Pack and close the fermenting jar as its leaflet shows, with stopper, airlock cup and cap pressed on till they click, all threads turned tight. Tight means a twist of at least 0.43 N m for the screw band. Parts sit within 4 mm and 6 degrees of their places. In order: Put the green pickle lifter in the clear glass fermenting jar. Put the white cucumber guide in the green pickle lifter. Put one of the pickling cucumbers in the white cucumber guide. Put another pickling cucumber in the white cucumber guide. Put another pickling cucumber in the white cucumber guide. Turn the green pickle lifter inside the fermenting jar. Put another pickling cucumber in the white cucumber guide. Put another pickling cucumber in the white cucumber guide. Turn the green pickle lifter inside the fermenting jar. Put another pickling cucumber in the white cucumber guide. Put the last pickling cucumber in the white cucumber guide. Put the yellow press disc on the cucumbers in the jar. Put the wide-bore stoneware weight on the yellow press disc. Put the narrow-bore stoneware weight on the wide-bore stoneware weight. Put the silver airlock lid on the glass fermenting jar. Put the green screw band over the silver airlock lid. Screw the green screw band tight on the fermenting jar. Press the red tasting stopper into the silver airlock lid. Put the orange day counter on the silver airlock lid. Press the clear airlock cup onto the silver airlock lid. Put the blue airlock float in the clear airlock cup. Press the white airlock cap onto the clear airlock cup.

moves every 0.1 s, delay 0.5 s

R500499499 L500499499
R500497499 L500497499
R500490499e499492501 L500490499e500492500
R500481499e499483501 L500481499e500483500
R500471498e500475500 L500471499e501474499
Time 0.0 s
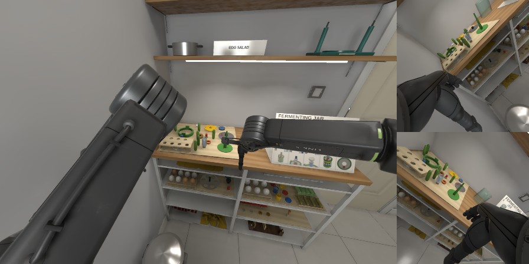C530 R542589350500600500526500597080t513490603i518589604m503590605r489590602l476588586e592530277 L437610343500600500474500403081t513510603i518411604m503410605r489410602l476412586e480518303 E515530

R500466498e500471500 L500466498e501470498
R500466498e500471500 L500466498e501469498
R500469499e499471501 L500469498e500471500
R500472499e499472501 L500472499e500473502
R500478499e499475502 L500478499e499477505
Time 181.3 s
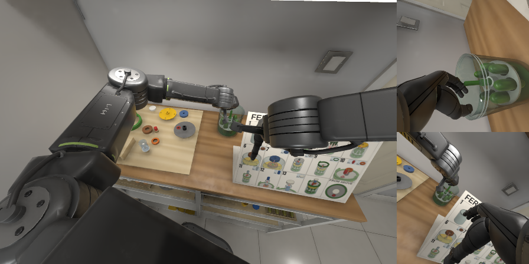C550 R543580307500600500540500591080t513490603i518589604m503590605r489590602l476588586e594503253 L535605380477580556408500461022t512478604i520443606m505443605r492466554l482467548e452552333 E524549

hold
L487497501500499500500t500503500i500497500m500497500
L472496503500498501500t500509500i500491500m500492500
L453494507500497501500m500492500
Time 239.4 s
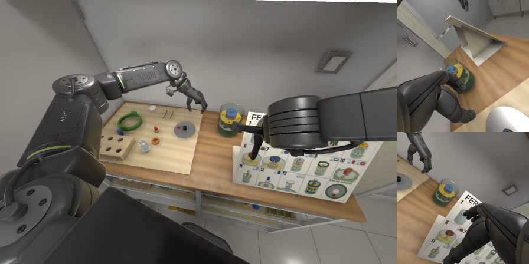C550 R543580307500600500540500591080t513490603i518589604m503590605r489590602l476588586e594503253 L496605373501600500401501515043t512489605i520433605m505433605r491466556l482467550e423553326 E524549

L497514498500502501500
hold
hold
hold
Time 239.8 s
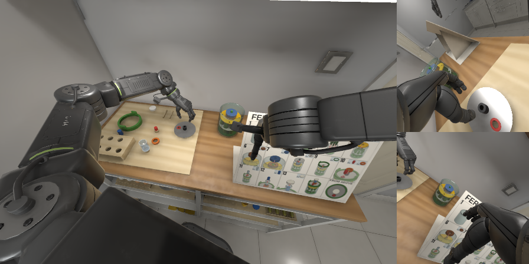C550 R543580307500600500540500591080t513490603i518589604m503590605r489590602l476588586e594503253 L483618372501600500407501536043t512489605i520433605m505432605r491466556l482467550e420559324 E524549

hold
hold
hold
L502498498
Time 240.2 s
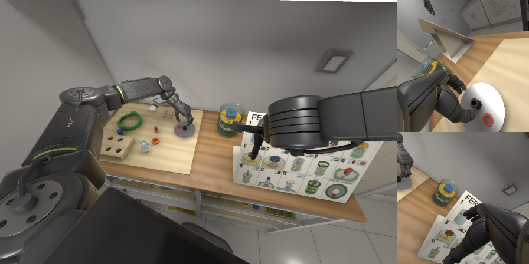C550 R543580307500600500540500591080t513490603i518589604m503590605r489590602l476588586e594503253 L481623372500600500408500539043t512489605i520433605m505432605r491466556l482467550e421561324 E524549

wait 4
L500510499t500494500i500506500m500505500
L500521498t500489500i500511500m500511500
L501529498t500488500i500512500m500512500
L501529499t500489500i500511500m500512500
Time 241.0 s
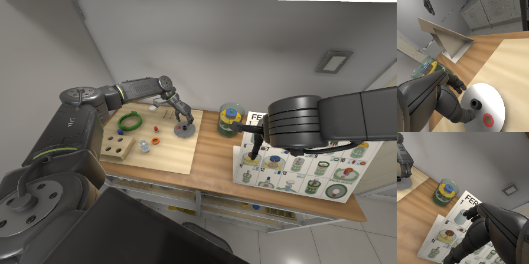C550 R543580307500600500540500591080t513490603i518589604m503590605r489590602l476588586e594503253 L482623372500600500408500539043t512489605i520433605m505432605r491466556l482467550e421561324 E524549

L501521498t500496500i500506500m500505500
Lt500497500i500504500m500505500
Lt501496498i500503498m500501499
Lt502487496i499507498m500504498r500500498l501500498
Lt502482493i498509496m500506496
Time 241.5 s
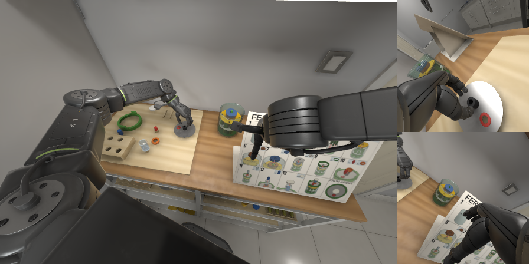C550 R543580307500600500540500591080t513490603i518589604m503590605r489590602l476588586e594503253 L482629372500600499408500539023t512479605i520444606m505443605r491466556l482467550e423565325 E524549

Lt502486496i499507498m500505498r500500497
Lt502486496i499509497m500506498l501500498
Lr500500498
Lr500500498l500500498
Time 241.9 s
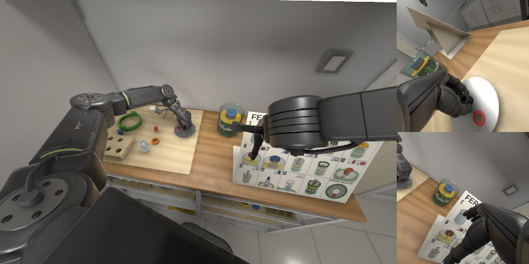C550 R543580307500600500540500591080t513490603i518589604m503590605r489590602l476588586e594503253 L482633372500600500408500539016t512476604i520447605m505448605r491466556l482467550e423566325 E524549

Lm500505498r500500498l500500498
hold
Lr500500498l500499498
hold
hold
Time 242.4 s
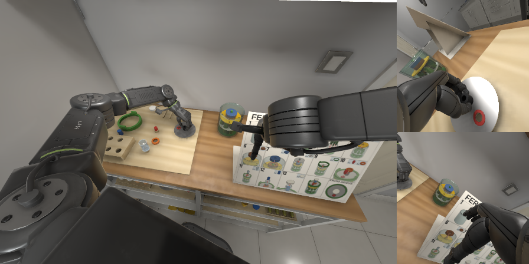C550 R543580307500600500540500591080t513490603i518589604m503590605r489590602l476588586e594503253 L482633372500600500408500539014t512475604i521448605m505448604r492467551l482467545e423566325 E524549

Lr500499498l500499499
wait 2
L501486499
L502471499500498500500
L510456500501492500500e491479498
L518447500501486500500e492474500
L526444499500480500500t503485495i498509497r500499499
L530445499500476500500t504483494i497511497m500506498
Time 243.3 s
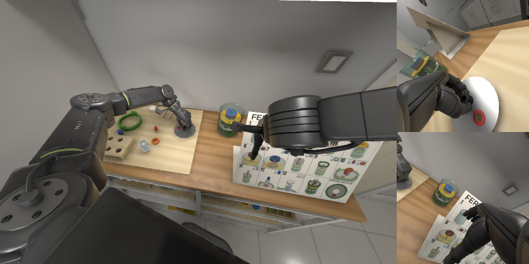C550 R543580307500600500540500591080t513490603i518589604m503590605r489590602l476588586e594503253 L482633372500600500408500539014t512475604i521448605m505448604r492466548l482465543e423566325 E524549

L532448499499474500500t504480493i497512496m499507497
L533451500500473499500m499508497r500499500
L534457500500473499500i498513495
L534462500500473499500t502480493
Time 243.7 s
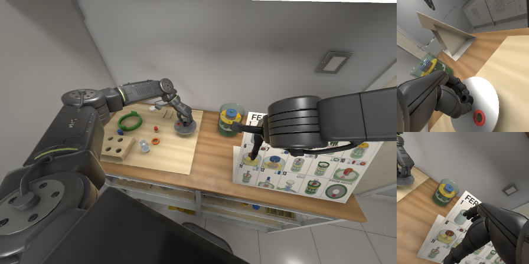C550 R543580307500600500540500591080t513490603i518589604m503590605r489590602l476588586e594503253 L484623372500600500406500533014t512475604i521448605m505448604r492466548l482465543e421562324 E524549

L534468499500473499500e512478505
L534473499500473499500e514476505
L534477499500473499500e516477505
L534481499500473499500
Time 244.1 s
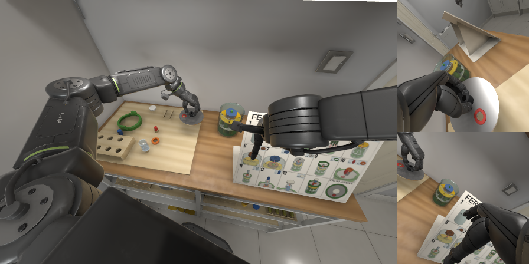C550 R543580307500600500540500591080t513490603i518589604m503590605r489590602l476588586e594503253 L494605372499600500400499504013t514474604i520447606m505449604r492465547l482465543e419552324 E524549

L534484500500473499500
L534486500500473499500
L534487500500472500500
L534488499501472500500
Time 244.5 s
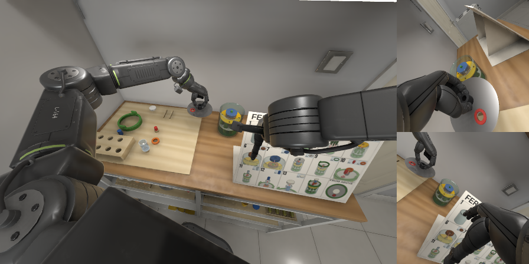C550 R543580307500600500540500591080t513490603i518589604m503590605r489590602l476588586e594503253 L504596373500600500403499475013t513474604i520448605m504449604r492464547l482465543e423545325 E524549

L534490499501472500500
L533492499501473499500
L533493500501473499500e540484504
L533495500500473499500t501480492m500506497
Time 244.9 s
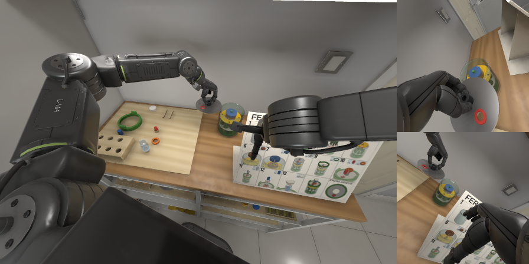C550 R543580307500600500540500591080t513490603i518589604m503590605r489590602l476588586e594503253 L513592373500600499412500452013t513474604i520448605m504449604r492464547l482465543e428541327 E524549

L534496500501473500500
L533499500501473500500
L531505500501475500500
L527513499501477500500
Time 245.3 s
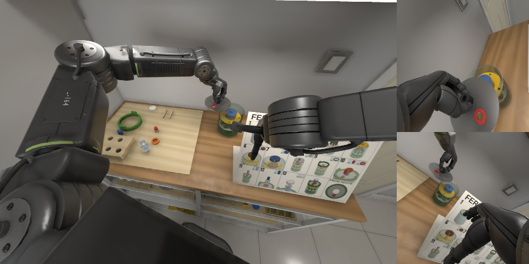C550 R543580307500600500540500591080t513490603i518589604m503590605r489590602l476588586e594503253 L524589374500600499430500429013t513474604i520448605m504449604r492464547l482465543e438536329 E524549

L519521499500484500500
L511525499
L505520499500496499500
L501512499
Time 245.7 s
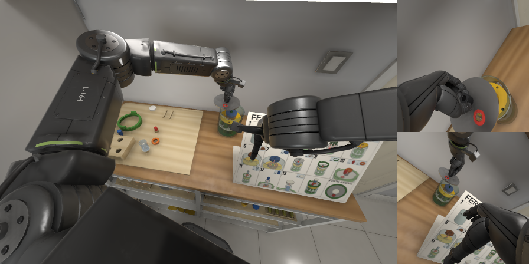C550 R543580307500600500540500591080t513490603i518589604m503590605r489590602l476588586e594503253 L534588374500600500453500412013t512474604i520448605m504449604r492464547l482465543e451532330 E524549

hold
L499501498501500500500
hold
hold
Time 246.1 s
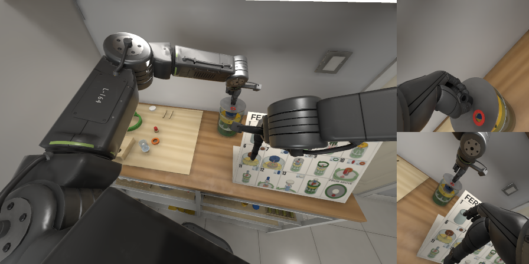C550 R543580307500600500540500591080t513490603i518589604m503590605r489590602l476588586e593503253 L541593375500600499471500404013t512474604i520448605m504448605r492464547l482465543e462534330 E524549

hold
hold
hold
hold
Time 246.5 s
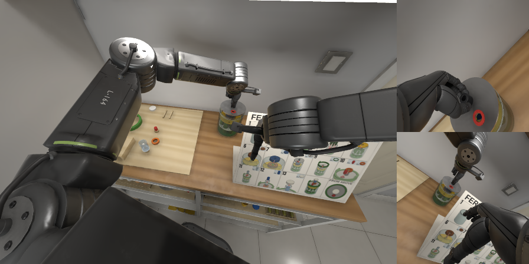C550 R543580307500600500540500591080t513490603i518589604m503590605r489590602l476588586e594503253 L541597374501600500473500404013t512474604i520448605m504448605r492464547l482465543e463536330 E524549

L499498499
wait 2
L499502498502501500500t503481493i498513495m500508497
L499506498503503499500e499500500
L499510497503503499500
L499511498
L499509498
hold
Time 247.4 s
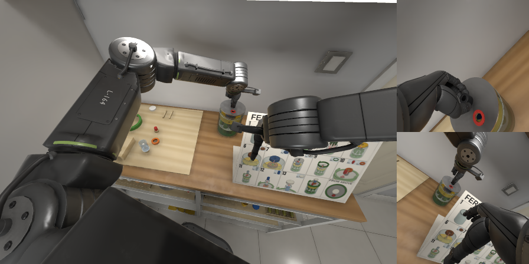C550 R543580307500600500540500591080t513490603i518589604m503590605r489590602l476588586e594503253 L541596375501600501472501404013t512474604i520448605m504449605r492464547l482465543e462536330 E524549

hold
hold
hold
Lt502490497i499507498m500504498
